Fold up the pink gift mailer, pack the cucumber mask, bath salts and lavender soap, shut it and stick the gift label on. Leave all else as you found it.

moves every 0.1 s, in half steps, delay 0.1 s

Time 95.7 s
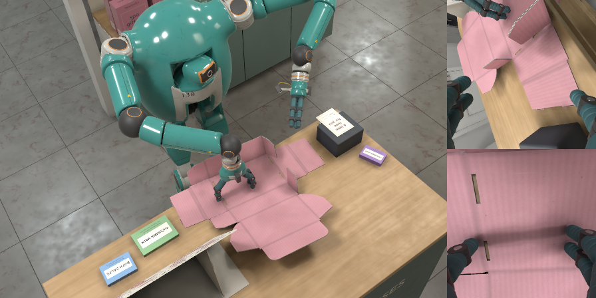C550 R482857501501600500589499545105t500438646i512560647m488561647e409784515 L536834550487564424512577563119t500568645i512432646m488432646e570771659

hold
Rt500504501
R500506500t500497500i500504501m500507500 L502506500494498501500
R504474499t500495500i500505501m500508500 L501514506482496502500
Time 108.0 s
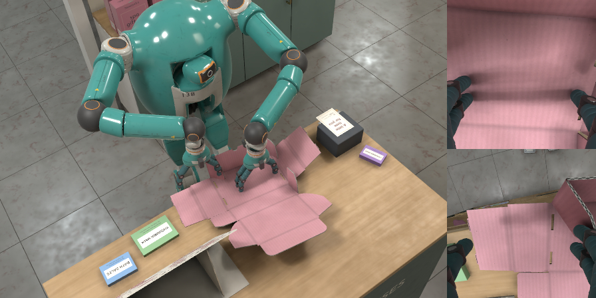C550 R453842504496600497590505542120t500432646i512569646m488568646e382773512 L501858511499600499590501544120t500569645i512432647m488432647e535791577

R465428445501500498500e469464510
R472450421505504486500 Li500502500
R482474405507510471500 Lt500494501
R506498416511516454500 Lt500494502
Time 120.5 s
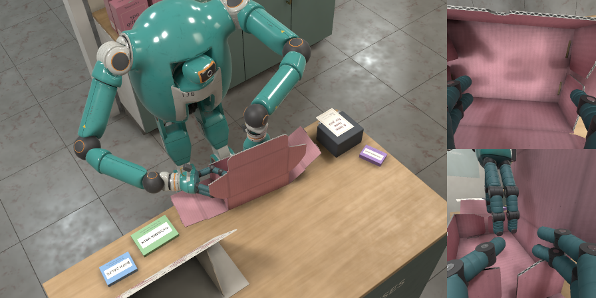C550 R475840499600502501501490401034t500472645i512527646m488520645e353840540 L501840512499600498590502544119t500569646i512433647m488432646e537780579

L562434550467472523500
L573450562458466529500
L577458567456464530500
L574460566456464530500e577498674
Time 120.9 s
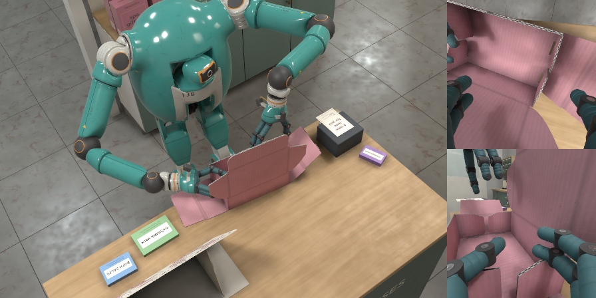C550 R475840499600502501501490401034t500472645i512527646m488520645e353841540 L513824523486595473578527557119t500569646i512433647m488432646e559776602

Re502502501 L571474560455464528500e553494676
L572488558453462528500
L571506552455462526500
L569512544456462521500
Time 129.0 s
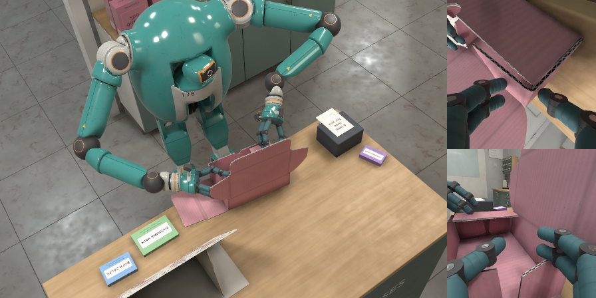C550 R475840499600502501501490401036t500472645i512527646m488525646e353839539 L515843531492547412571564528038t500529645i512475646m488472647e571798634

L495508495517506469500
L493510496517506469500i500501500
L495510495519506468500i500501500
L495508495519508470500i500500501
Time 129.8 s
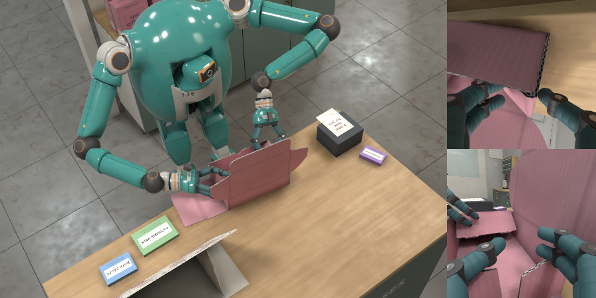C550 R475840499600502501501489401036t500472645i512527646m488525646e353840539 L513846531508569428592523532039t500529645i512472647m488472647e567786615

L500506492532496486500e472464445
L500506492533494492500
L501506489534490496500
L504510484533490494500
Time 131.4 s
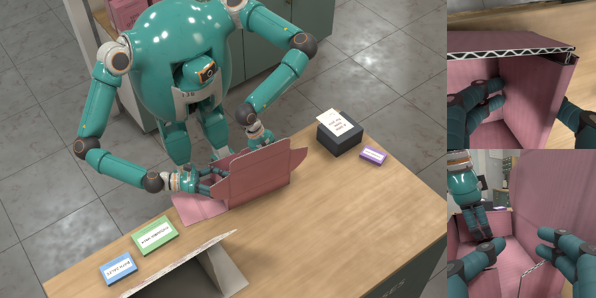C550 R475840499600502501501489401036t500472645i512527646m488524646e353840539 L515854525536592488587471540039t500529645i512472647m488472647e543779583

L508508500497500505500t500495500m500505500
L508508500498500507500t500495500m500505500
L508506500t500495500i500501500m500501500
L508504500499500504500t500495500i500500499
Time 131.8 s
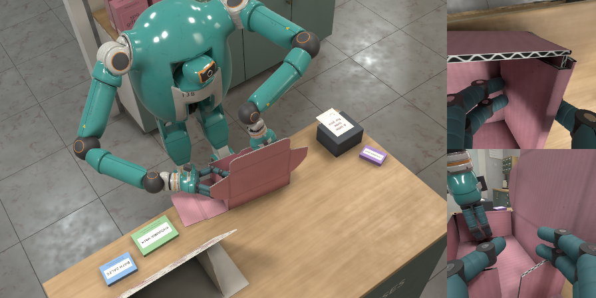C550 R475840499600502501501489401036t500473645i512527646m488524646e353840539 L516855525533593486588475541030t500522645i512472647m488477647e545779585

L506504500498500507500t500495500i500499500
L506504500498500507500t500495500i500501500
L506506500498500507500t500495500i500500501
L506506500497500505500t500499500i500501500
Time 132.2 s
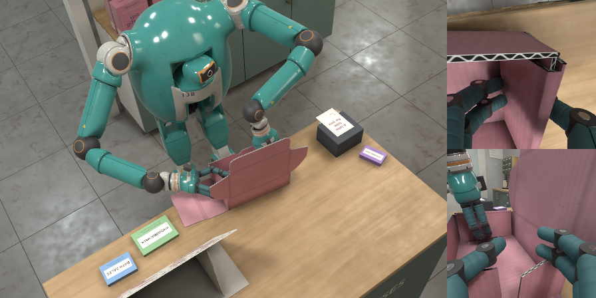C550 R475840499600502501501489401036t500472645i512527646m488524646e353840539 L517855525529595485589480541026t500516646i512471647m488475647e548780587

L508506500497500505500t500493497i500508498m500510497
L508506500500500506500t500485493i500515496m500517495
L508504500500500506500t500480489i500520494m500522492
L506504500499500504500t500481490m500521493
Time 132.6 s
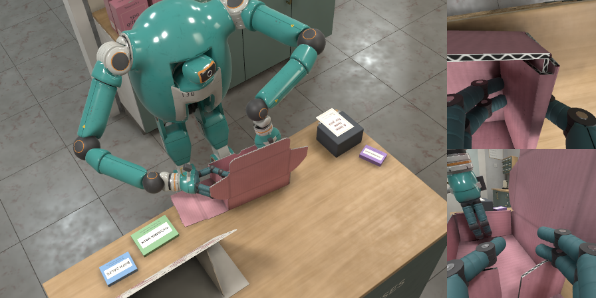C550 R475840499600502501501489401036t500472645i512527646m488524646e353840539 L518855526524595483590485541020t500513644i512473646m488476646e551780590

L504502499497500505500i500517495m500520493
L500502498498500507500t500485493
L497500497497500505500t500486494i500509498m500513496
L497500497499500502500t500491497i500504499m500508498
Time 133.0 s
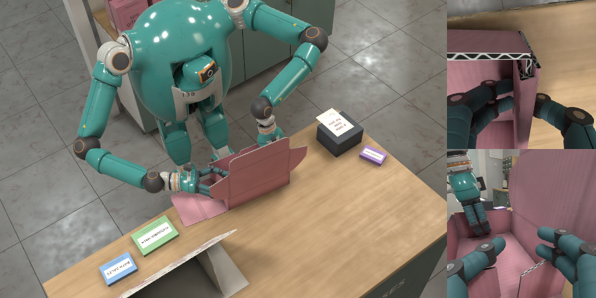C550 R475840499600502501501490401036t500472645i512527646m488524646e353840539 L519856526521596481590488541005t500507641i512484643m488486644e553781593

Lt500490496i500505498m500509497
Lt500488494i500507497m500511496
Lt500486492i500509496m500513495
hold
Lt500484493i500511496m500514495
Lt500488495i500508497m500511496
L497500495t500496498i500503499m500504499
L497498495t500501500i500499500m500499500
Lt500502500i500498500m500498500
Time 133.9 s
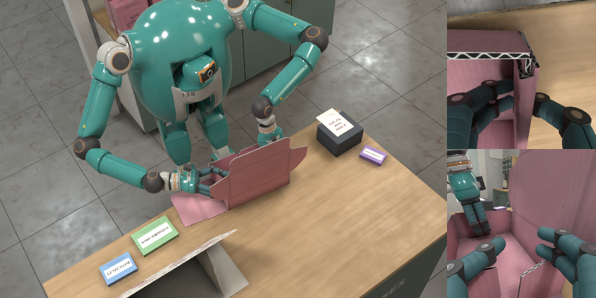C550 R475840499600502501501490401036t500472645i512527646m488524646e353840539 L519855526520596480590490542005t500507643i512485644m488485645e553781593

L499494494500500502500t500502499i500496500m500496500
L500472494506500509500t500502499i500496500m500496500
L504448491512500515500i500499500m500499500
L506440490515498517500t500501499i500502500e499470504
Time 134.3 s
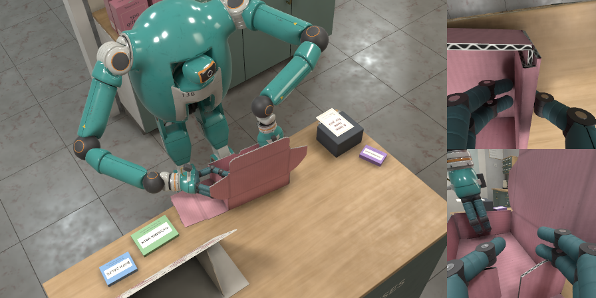C550 R475840499600502501501490401036t500472645i512527646m488524646e353840539 L518854526519596481591491541012t500511643i512482644m488483645e553780593

L504442491515498517500i500504499e499472502
L511448493510500516500i500503500e501478504
L518462498509500512500t500502501
L518480499t500507502i500498502m500498501
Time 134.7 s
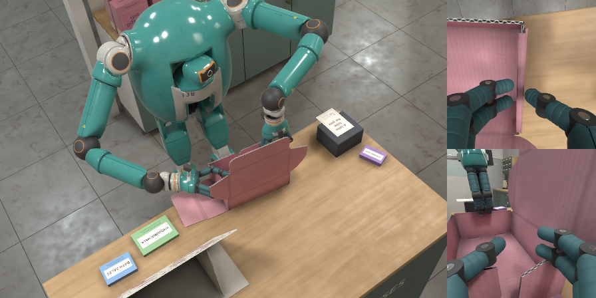C550 R475840499600502501501490401036t500472645i512527646m488524646e353840539 L519841525506599490591498541013t500512642i512483644m488482645e553774594

L516504500t500508502i500496502
L510516499t500507502m500497501
L506520499i500497501
L503518497
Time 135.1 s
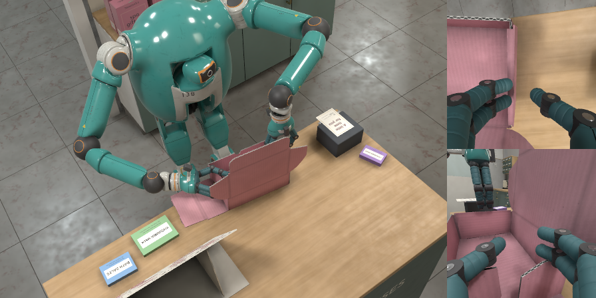C550 R475840499600502501501490401036t500472645i512527646m488524646e353840539 L522838525502600493591501541022t500520645i512481646m488481646e554774596

L501516498
L503520497t500501500i500498501
L504524499i500497502
L506526500i500496503
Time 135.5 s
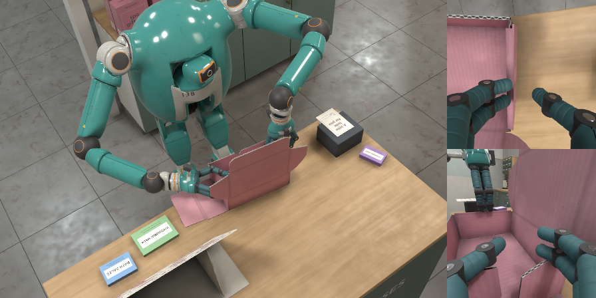C550 R475840499600502501501490401036t500472645i512527646m488524646e353840539 L522840525502600493591501541024t500522645i512482644m488479647e555775596

L508530500i500495504
Li500494505
hold
Li500493506
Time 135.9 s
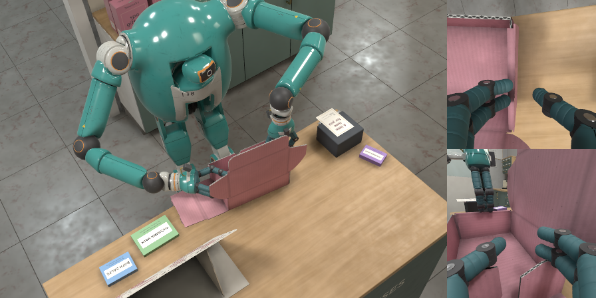C550 R475840499600502501501490401035t500473645i512527646m488524646e353840539 L522840525501600492591502541024t500522645i512482643m488479647e555775596

Li500492506
Li500491506
R499522494i500501500 L508524500t500505500i500485506m500495500
R493500496t500489502i500510502m500513503 L505506503t500513500i500474505m500486500
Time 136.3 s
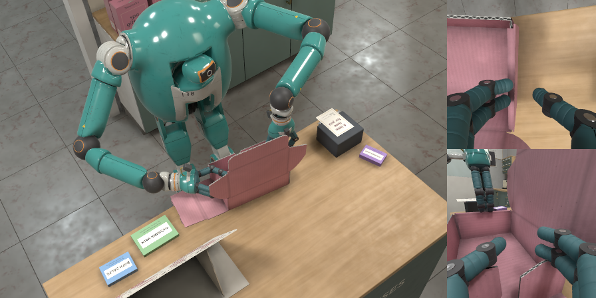C550 R475840500600502501501490400035t500473645i512527646m488524645e353840539 L522840525501600492591503541025t500522645i512482644m488479647e555776596

R483474496t500475503i500526502m500526503 L500484502t500519500i500465504m500481500
R454454505t500464500i500535500m500540501 L491464498499500496500i500462501
R422448520498500500500t500470498i500528498m500532498 L485440491492500494500i500492498
R404470526486498510500i500518497e413446530 L476448485488500493500i500507498m500496500
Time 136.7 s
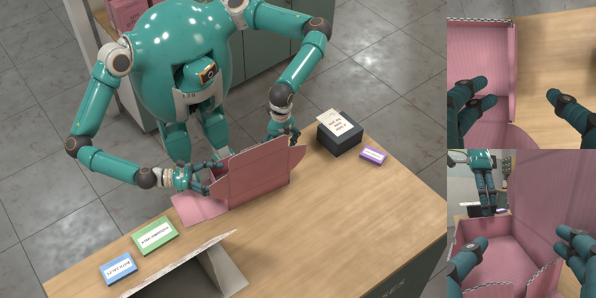C550 R468834500600503501501491400094t500444648i512555649m488555649e347836539 L522834525503600492591501542069t500540645i512448648m488462647e555773596

R405484524472496519500t500492498e414432526 L466456473481500490500i500511499
R431496513460494529500e434418508 L464460462477500489500
R459506502451494535500i500501500 L462464456475500490500
R474504496446492538500t500499500m500501500 L460460454474500488500
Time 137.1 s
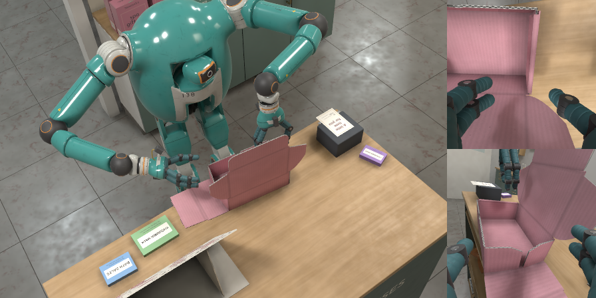C550 R451831504599517500505472404117t500432645i512567646m488566646e329821543 L516825520509597480591500542066t500542645i512457647m488459647e552767594

R477510498446492540500 L461468458474498488500i500501500e469476477
R479508497448494538500 L461466458472498488500
R479508497446494538500 L465466457474500488500
R479510497446494540500 L486482460486500493500
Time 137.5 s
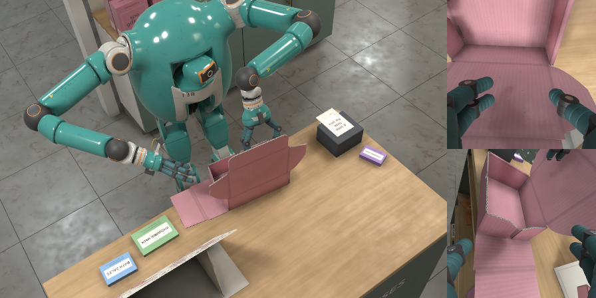C550 R445832504589546490525436427119t500431645i512567646m488567646e325798539 L506814508519589458591500542066t500542645i512458647m488459647e545762589

R479508497446494540500t500501500 L507498461
R479510499445494536500 L517506463
R479512499446498530500 L518506465
R478518503455504509500 L516506465
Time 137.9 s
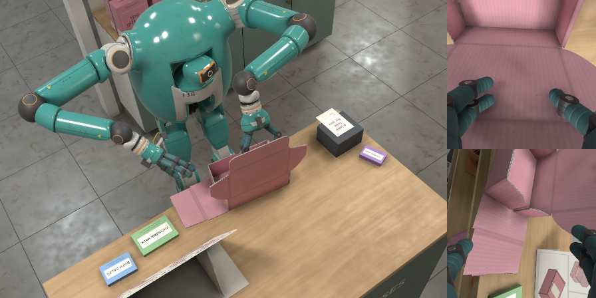C550 R440834503574560471547422458118t500432645i512567646m488567646e325787538 L507812500521587455591500542066t500542645i512458647m488459647e541762586

R482524511464506488500 L516506465
R484528517471506476500 L516508465
R485528516476506471500 L516510465
R487526516480506468500 L516512467
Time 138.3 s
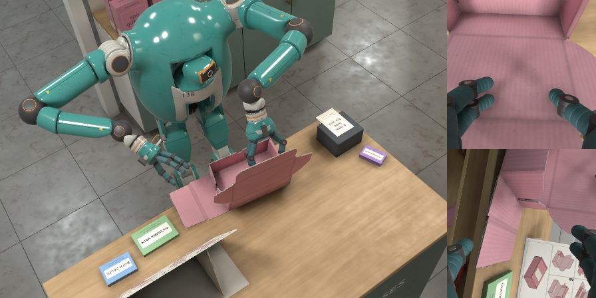C550 R436838505577544454537410478118t500432645i512567646m488567646e320797545 L511813492521587455591500542066t500542645i512458647m488459647e539764583

R487526514480508468500 L516514467
R488520509487506481500 L516514467
R497510503 L514516467
R521502493498500499500 L511510479
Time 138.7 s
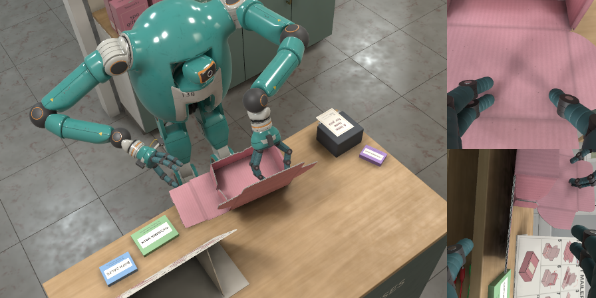C550 R434842507581524447520403487118t500432645i512567646m488567646e316821563 L514815486521587455591500542066t500542645i512458647m488459647e535767579

R544504485500498498500
R553504482
R556502484500496500500 L500502500
R554502484
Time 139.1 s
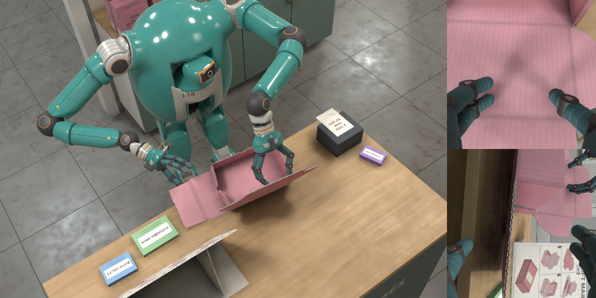C550 R443842504582522447519402488118t500432645i512567646m488567646e322826557 L515816484521587455591500542066t500542645i512458647m488459647e534768578

R552502485500498500500 L500502500
R534502489500498500500 L492496517e511486510
L484488535
L480484544
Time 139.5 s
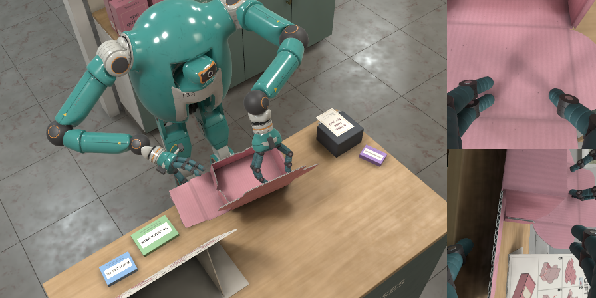C550 R452842502583522449519402489118t500432645i512567646m488567646e330830550 L514816486521587455591500542066t500542645i512458647m488459647e534767579

L478486545
L478492545
R500502500500500500500 L479498547
L479514555
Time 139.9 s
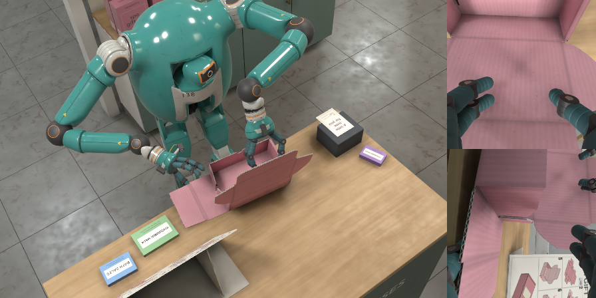C550 R452842502583522449519402489118t500432645i512567646m488567646e330830550 L509813496521587454591501542066t500542645i512458647m488459647e539763583

L478534561505500503500
L486564551523500511500e512520505
L491590537542500518500e497536486
R500502498 L494604526551500524500
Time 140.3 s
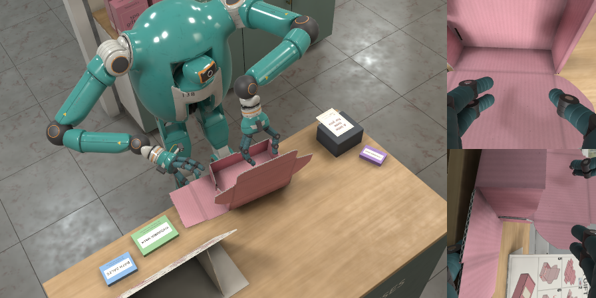C550 R452842502583522449518402489118t500432645i512567646m488567646e330830550 L505823508516592464591500542066t500542645i512458647m488459647e544765586

L497608519554500526500
L497600513540500519500
L496596509523500511500
L499580504512500505500
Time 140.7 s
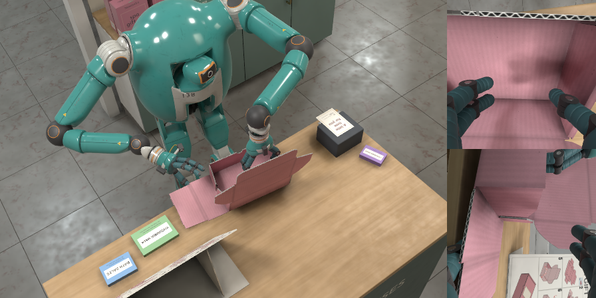C550 R452842502583522449519402489118t500432645i512567646m488567646e330830550 L504846512501600497591501542066t500542645i512458647m488459647e539778580

L500562502
L500546500e496518499
R502500500 L500538500
R505486495507500494500 L502524500
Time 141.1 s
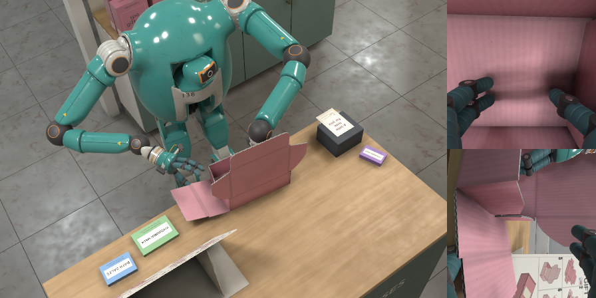C550 R452842502583522449519402489119t500431645i512567646m488567646e330830550 L504858512499600500591501542065t500542645i512459647m488460647e537787579

R509474487518498489500t500501501 L502520501
R512472481524500488500 Li500499500
R511474479525502485500 Lm500498500
R510480481527502485500t500503501 Lt500500501m500497501
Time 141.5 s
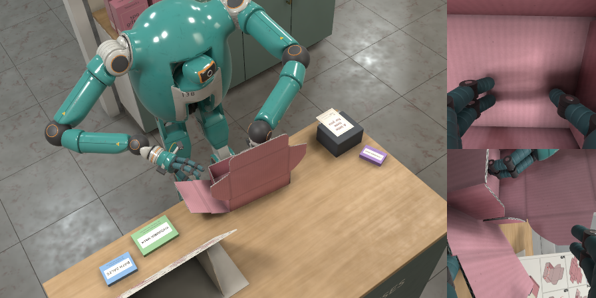C550 R453837500585522452511404476121t500429645i512567646m488567646e331827547 L503858512499600499591502542065t500542645i512460646m488461646e537787579

R510484483527502485500
R511486485525502485500t500505501 Li500498501m500497501
R512490489525502485500 Lm500496501
R515490492521502486500t500505502
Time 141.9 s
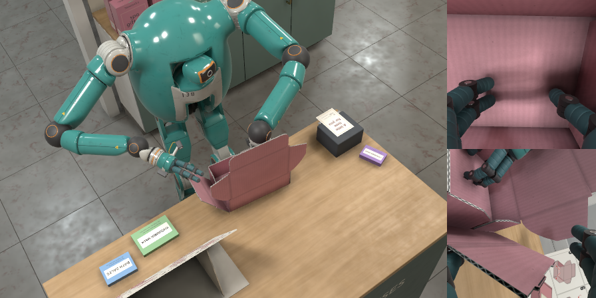C550 R455834497587522455501410457120t500430645i512567646m488567646e332825544 L504858512499600499591501542065t500542645i512460646m488460646e537787578

R520490497518500489500t500505502
R516492500 Li500498501m500495501
R508496500504500499500
hold
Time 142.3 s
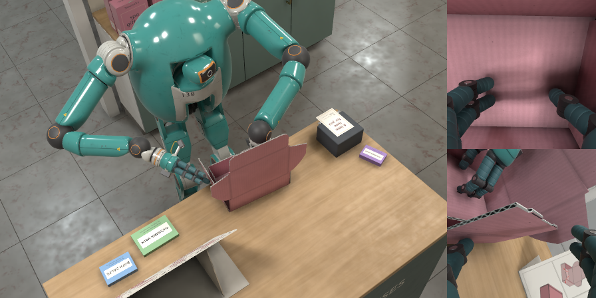C550 R458833496588522458496415448117t500433646i512567646m488567646e334825542 L504858512499600499591501542065t500542645i512460646m488460646e537787578

Rt500502500
Rt500503499i500496500m500496500 Li500498502m500495502
R509504494501498498500t500510499i500488500m500488500 Lm500494502
R516506490501494498500t500510499i500487500m500488500
R513506493t500509500i500488500m500488500 Li500497501
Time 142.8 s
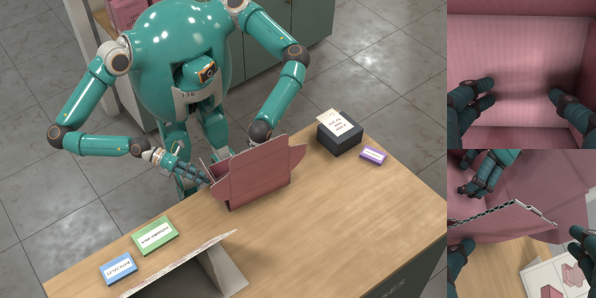C550 R458833496588522459496415447109t500436646i512562647m488562647e335825541 L504858512499600499591502542065t500542646i512460647m488460647e537787579

R506504499t500506500i500488500m500488500
R502506501498500500500t500505500i500487500m500488500
R503504503496500501500t500506500i500488500m500488500 Lt500501500m500493500
R503504503494500501500t500508500i500488500m500488500 Lt500502500
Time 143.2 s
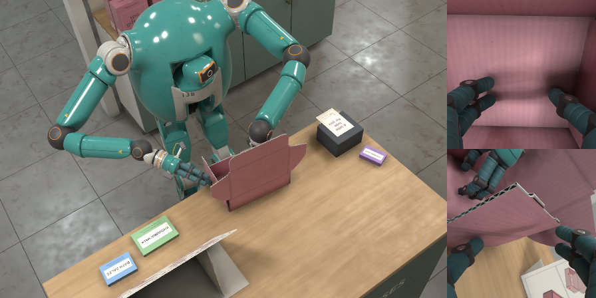C550 R460834496589522461497415447084t500446645i512546646m488547646e336825540 L504858512498600499591502542064t500542646i512460647m488460647e537787579

R505504505493500504500t500509500i500488500m500488500
R505502505489498505500t500510500i500488500m500488500 Li500496500m500494500
R506502507487498505500t500510500i500495500m500495500
R504504507487498505500t500511500i500496500m500495500
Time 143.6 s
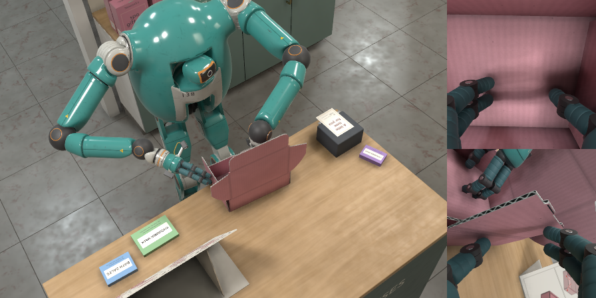C550 R460835498589522460500412453060t500455645i512532647m488533647e336826541 L504858512498600499591502542066t500542645i512460647m488457647e537787579

R504504507487498505500t500512500
R503504505487498505500t500503500i500497500m500497500 L502520501t500502501m500497501
R503506505487498507500t500511498i500489498m500489498 Li500496501
R503506505487498507500t500519495i500483496m500483496
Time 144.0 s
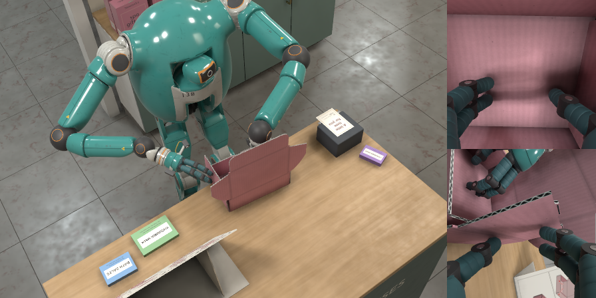C550 R461835499589521459504408462045t500467645i512529647m488529647e336828541 L504858512499600499591501542066t500542645i512459646m488457646e537787578

R505506505487498507500i500486496m500486496 Lm500498501
R505506505487498507500t500496502i500508502m500508502 Li500496501
R503506505487498505500i500515503 Lm500499501
R503504503493498504500i500516503 Li500495501
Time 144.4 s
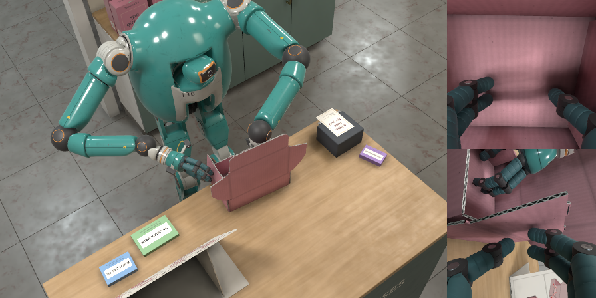C550 R462836501588522458510405471018t500482642i512517644m488516644e337828541 L504858512499600499591501542066t500542646i512459647m488457647e537787578

R502502500i500511502
Lm500499500
L501502498500500500500t500503500m500500501
Ri500501500
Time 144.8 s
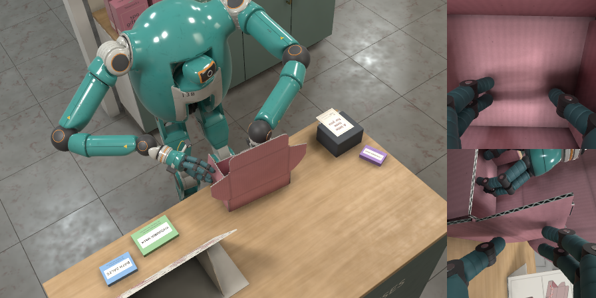C550 R462837502588522458512404475041t500472646i512533647m488528647e337828541 L504858512499600499591501542066t500542646i512460647m488457647e537787579

Ri500498500 Lm500501500
Ri500497500 Lt500501500i500497500
Ri500496499 Lt500499499m500501499
Ri500496499 Lt500500499i500497499m500500499
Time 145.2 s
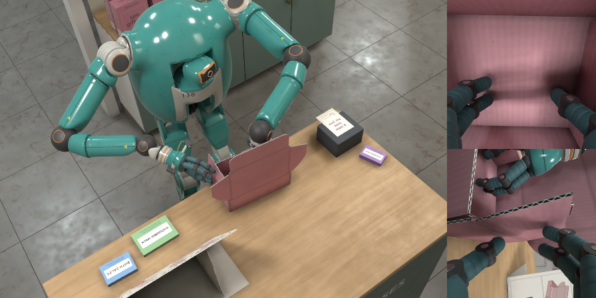C550 R462837501588522458511404475042t500472646i512533648m488528647e337828541 L504858512499600499591502542070t500544646i512456647m488458647e537787579

R503506505486498510500i500496499 L500510500t500494499i500504499m500504499
R507510513469494522500i500496499 L500518502t500489499i500509499m500508499
R508512515463492526500 L503520503501500498500t500488499i500511499m500509499
R507512511469492524500i500497500 Lt500491500i500510500m500505500
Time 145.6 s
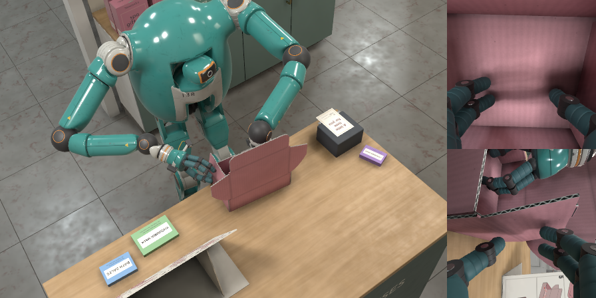C550 R463837503587523457519403486040t500471646i512529647m488528647e337827540 L504858512499600498591502542065t500541645i512456646m488462646e537787579

R506512507473492523500i500497500 Lt500497500i500508500m500500501
R506510507475492523500 L503518503502500500500t500501501i500506501m500497501
R506510507477492522500 Lt500502501i500504501m500496501
R506510507477494524500i500495499 Lt500503501i500503501m500495501
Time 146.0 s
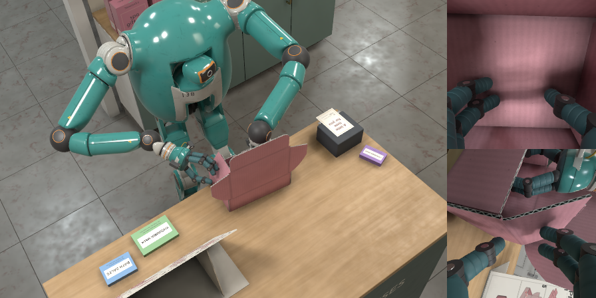C550 R463839505585528455536407509040t500471646i512530647m488528647e339823536 L503858512499600499591501542057t500536644i512458646m488466646e537787578

R505508505484496518500 Lt500504501m500495501
R502506501 Lm500494501
Ri500494499 Li500502501
Lt500505501
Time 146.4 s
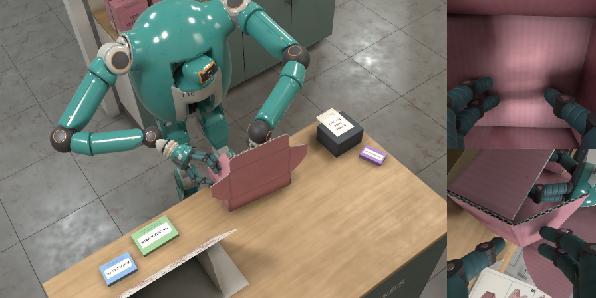C550 R464840506583532454545413521040t500471646i512530647m488528647e340820533 L503858512499600499591502542057t500536645i512458646m488465646e537787578

hold
R507504502496498509500i500493499 L505520505
R514506507487496522500 Li500501500
R514506507483494529500
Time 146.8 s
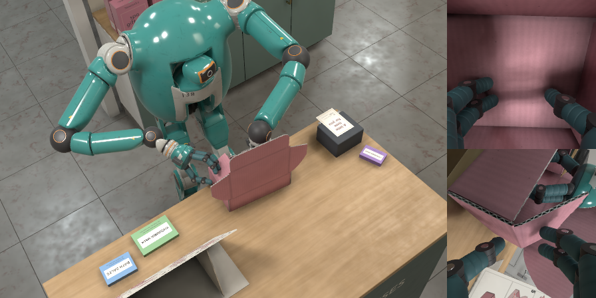C550 R464841506582534454548415523040t500471646i512529647m488528647e341820533 L503858512499600499591502542058t500537645i512458646m488464646e537787578

R512506507483492531500i500495499
R507506504483492531500e530458465
R507506502485492531500
R507506502486492533500i500498500
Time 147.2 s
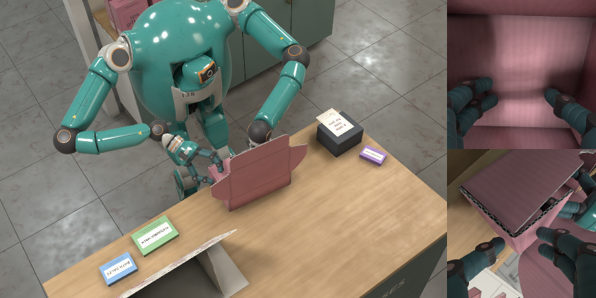C550 R466842507576545453563431536038t500471646i512525646m488528647e347813526 L503858512499600499591501542058t500536645i512458646m488464646e537787578

R507506504486492533500
R507506504486494533500i500499500
R509506502487494532500
R509506502490492533500i500500499
